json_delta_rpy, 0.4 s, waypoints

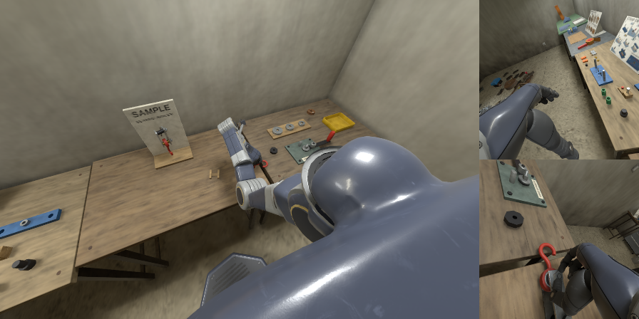R 444 -378 862, 0 0 -100, -87 -50 0, 5, tips 18 32 106, 19 60 108, 7 44 64, -10 42 57, -22 41 52. L 341 479 1231, 25 8 -97, -3 -100 -9, 96, tips 15 12 123, 21 -106 124, 4 -106 125, -13 -107 122, -28 -104 102. Base. Head -36 53. Camera 93 -43 1524, 49 -36 -80, -59 -81 0

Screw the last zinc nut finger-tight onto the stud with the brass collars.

{"right": {"position": {"x": -0.2, "y": 0.1, "z": -0.5}, "rotation": {"roll": 0.0, "pitch": 0.1, "yaw": 0.1}, "grip": 0.04, "index": {"index_x": -0.1, "index_y": 0.0, "index_z": 0.0}, "middle": {"middle_x": 0.0, "middle_y": 0.0, "middle_z": -0.1}, "ring": {"ring_x": -0.3, "ring_y": -0.6, "ring_z": 0.2}, "little": {"little_x": 0.5, "little_y": -0.4, "little_z": 0.4}}, "left": {"position": {"x": 0.5, "y": -0.1, "z": -0.1}}, "base": {"forward": 0.2, "left": 0.0, "turn_left": 0.0}}
